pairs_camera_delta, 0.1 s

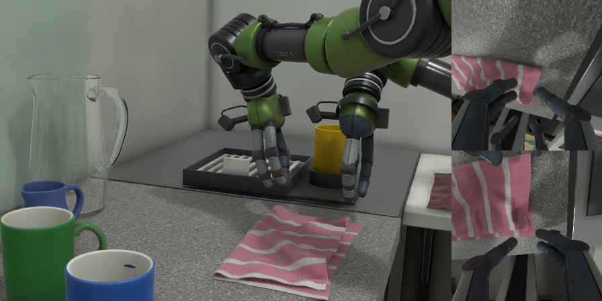R 203 61 983, -5 99 16, 39 -13 91, 30, tips 0 -24 145, 12 23 146, -12 23 147. L 90 47 1029, 19 97 -12, 39 3 92, 30, tips 0 24 145, 12 -23 146, -12 -23 146. Base. Camera 323, 3 -98 -21

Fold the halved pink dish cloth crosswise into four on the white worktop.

R: position x=-6 y=+19 z=+4 grip=-1 thumb thumb_x=+0 thumb_y=+1 thumb_z=+0 index index_x=+0 index_y=-1 index_z=+1 middle middle_x=+0 middle_y=+0 middle_z=+0 | L: position x=+1 y=+19 z=+4 rotation rx=+0.9 ry=-0.1 rz=+0.6 grip=+1 thumb thumb_x=+0 thumb_y=+0 thumb_z=+0 index index_x=+0 index_y=+0 index_z=+0 middle middle_x=+0 middle_y=+0 middle_z=+0 | base forward=+0 left=+0 turn_left=+0.0
